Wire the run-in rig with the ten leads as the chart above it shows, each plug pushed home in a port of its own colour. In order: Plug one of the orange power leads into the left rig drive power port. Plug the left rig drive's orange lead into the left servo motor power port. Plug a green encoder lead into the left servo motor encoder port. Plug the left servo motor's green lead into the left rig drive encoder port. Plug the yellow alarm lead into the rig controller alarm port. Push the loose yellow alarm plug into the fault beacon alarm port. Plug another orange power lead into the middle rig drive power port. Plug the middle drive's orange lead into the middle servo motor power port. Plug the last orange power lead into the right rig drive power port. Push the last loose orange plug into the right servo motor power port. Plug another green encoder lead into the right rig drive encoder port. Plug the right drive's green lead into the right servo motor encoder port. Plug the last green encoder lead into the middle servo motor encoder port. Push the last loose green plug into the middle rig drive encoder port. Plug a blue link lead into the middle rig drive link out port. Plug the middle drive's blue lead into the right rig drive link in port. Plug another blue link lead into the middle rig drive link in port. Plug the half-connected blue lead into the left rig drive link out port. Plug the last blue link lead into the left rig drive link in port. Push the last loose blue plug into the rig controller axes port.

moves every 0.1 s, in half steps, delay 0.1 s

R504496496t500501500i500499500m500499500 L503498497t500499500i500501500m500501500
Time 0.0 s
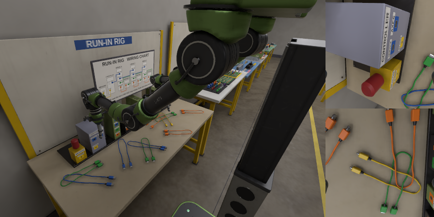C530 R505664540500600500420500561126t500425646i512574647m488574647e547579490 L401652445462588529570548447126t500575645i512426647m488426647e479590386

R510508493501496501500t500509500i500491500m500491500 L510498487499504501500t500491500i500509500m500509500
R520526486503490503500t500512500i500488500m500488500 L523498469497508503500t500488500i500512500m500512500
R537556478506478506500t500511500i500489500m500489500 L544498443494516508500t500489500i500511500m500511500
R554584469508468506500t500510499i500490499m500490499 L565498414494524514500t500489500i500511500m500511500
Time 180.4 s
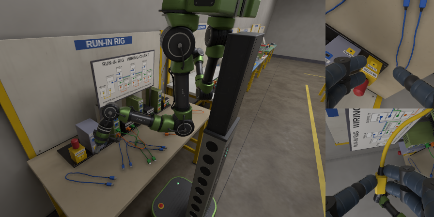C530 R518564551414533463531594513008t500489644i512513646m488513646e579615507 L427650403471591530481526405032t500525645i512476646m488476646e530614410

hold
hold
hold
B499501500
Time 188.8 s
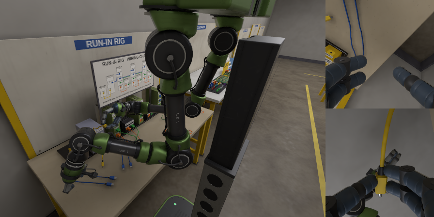C530 R433631417449527418547588500008t500489644i512513647m488514647e554614451 L417650354471591531481526405032t500525645i512476646m488476646e520614362

R533602498527524523500
R522568499550502538500
R510538500569482549500
R506526498577472550500
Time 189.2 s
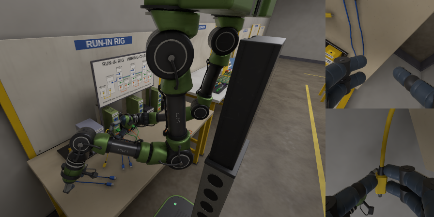C530 R437644416438534429533593515008t500489644i512513647m488514647e559615450 L417650354471591531481526405032t500525645i512476646m488476646e520614362

R506520498580466550500
R508520497579462549500t500512495i500489496m500489496
R507518500579458549500t500513494i500488495m500487495
R507520500579456546500t500515493i500487494m500486494
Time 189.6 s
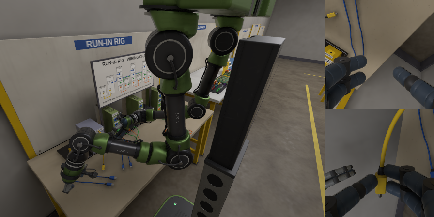C530 R438648416440546435502582557007t500489644i512513646m488513647e554614451 L417650354471591531481526405032t500525645i512476646m488476646e520614362

R507520500578452544500
R506520498577450543500
R506520498575446541500i500487495
R506520498576444538500
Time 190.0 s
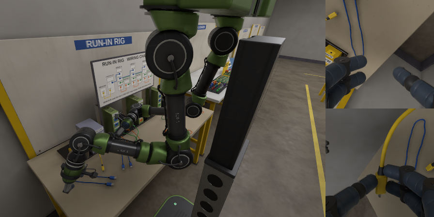C530 R438652416443558442467549581007t500489644i512513646m488513647e548613452 L417650354471591531481526405032t500525645i512476646m488476646e520614362

R506520498575442537500
R504518499573440535500
R504518499572438534500
R504518499573436531500
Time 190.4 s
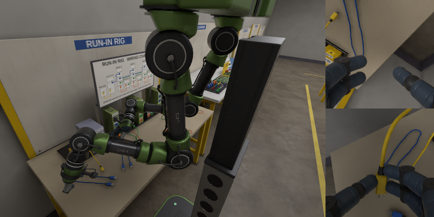C530 R439655416448569450436507576007t500489644i512513646m488513647e542611451 L417650354471591531481526405032t500525645i512476646m488476646e520614362

R506520498571434529500
R503518498566434526500
R504514499549452516500
R503506500529472509500
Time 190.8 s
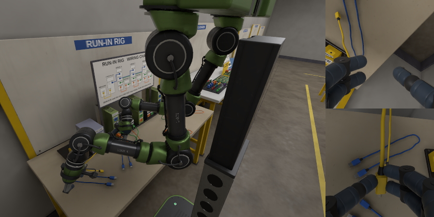C530 R439659416453578459416473546007t500489644i512513646m488513647e537609448 L417650354471591531481526405032t500525645i512476646m488476646e520614362

Rt500512495i500489496m500488496
R503498500t500510496i500491496m500490496
hold
hold
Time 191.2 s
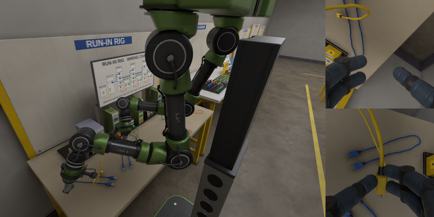C530 R439659416454580461414470541008t500489644i512513646m488514647e536609448 L417650354471591531481526405032t500525645i512476646m488476646e520614362

hold
hold
hold
hold
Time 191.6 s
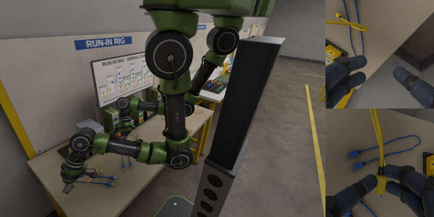C530 R439659416454580461414470541008t500489644i512513646m488514647e536609448 L417651354471591531481526405032t500525645i512476646m488476646e520614362

hold
R504506499519476506500
R504512499540454513500
R505518496555434517500
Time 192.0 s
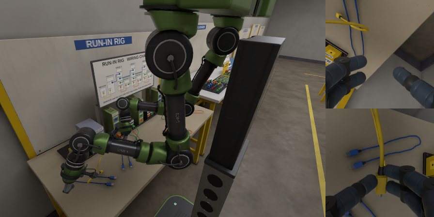C530 R439660416455581463411465531008t500489644i512513646m488514647e535609447 L417650354471591531481526405032t500525645i512476646m488476646e520614362

R505520496560426518500i500490496
R506520498561422515500t500512495i500489496m500488496
R506520498561420512500t500514494i500487495m500487495
R507520500560420510500t500515493m500486494
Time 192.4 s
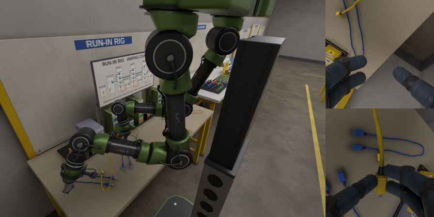C530 R440664416461588473413455481007t500489644i512513646m488513647e532607442 L417651354471591531481526405032t500525645i512476646m488476646e520614362

R507520500560418508500
R507520500558416504500
R508520501556416501500
R510520503554414500500
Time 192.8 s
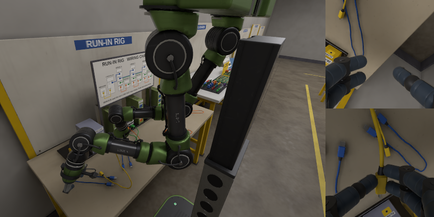C530 R441667416467593485434466433007t500489644i512513646m488513647e530606437 L417650354471591531481526405032t500525645i512476646m488476646e520614362

R511518504552414496500
R513516508551412495500
R519514516545420494500
R543508545524462499500
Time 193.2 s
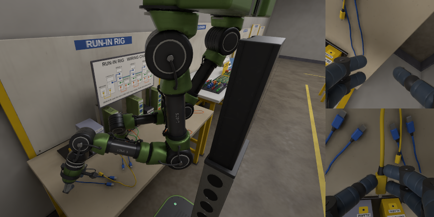C530 R442670417474597497473490404007t500489644i512513646m488513647e532606434 L417651354471591531481526405032t500525645i512476646m488476646e520614362

R571498579502510509500t500512495i500489496m500488496
R589484603482546516500t500510496i500491496m500490496
R590472608474558519500i500490496
R576468593475552516500t500512494i500489495m500488495
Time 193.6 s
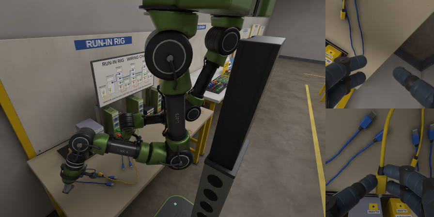C530 R453669430468595498463485408008t500489644i512513646m488514647e547612441 L417650354471591531481526405032t500525645i512476646m488476646e520614362

R560472570480542513500t500514494i500487495m500487495
R537482543486526508500t500515493m500486494
R518490521494514505500t500510496i500491496m500490496
hold
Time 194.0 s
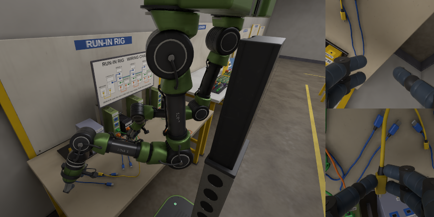C530 R460666439462592495449475418007t500489644i512513646m488513647e557614446 L417650354471591531481526405032t500525645i512476646m488476646e520614362

hold
hold
hold
hold
hold
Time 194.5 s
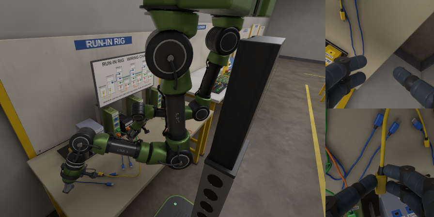C530 R460666440462592495448474418008t500489644i512513646m488513647e557614446 L417650354471591531481526405032t500525645i512476646m488476646e520614362

R503498500
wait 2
B502503500
B509512500
B518526500
B527538501
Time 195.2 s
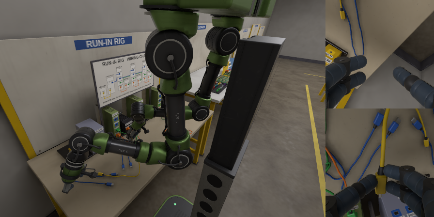C530 R458665439461592495448474418008t500489644i512513646m488513647e551614444 L415650353471591530481525405032t500525645i512476646m488476646e515614360

B532545501
B533547501
B531545501
B526537501
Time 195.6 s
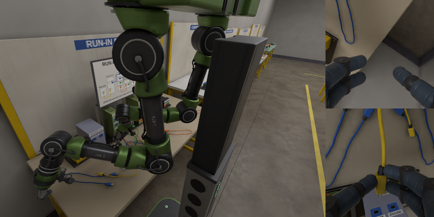C530 R435666431462592495448475418008t500489644i512513646m488513647e529614437 L391651345471591531481526405032t500525645i512476646m488476646e493614353

B517524500
B507510500
hold
R512496503
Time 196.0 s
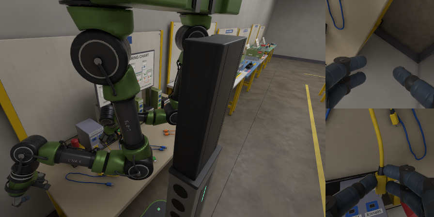C530 R425666428462592495448475418008t500489644i512513646m488514647e523615435 L382651341471591531481526405032t500525645i512476646m488476646e487614350

hold
hold
hold
hold
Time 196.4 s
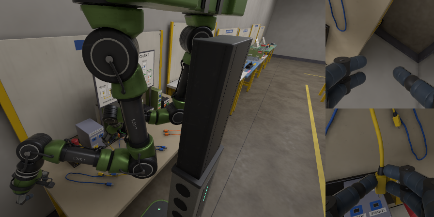C530 R427665428462592495449474418008t500489644i512513646m488514647e522614435 L383650342471591530481526405032t500525645i512476646m488476646e486614350

hold
hold
hold
hold
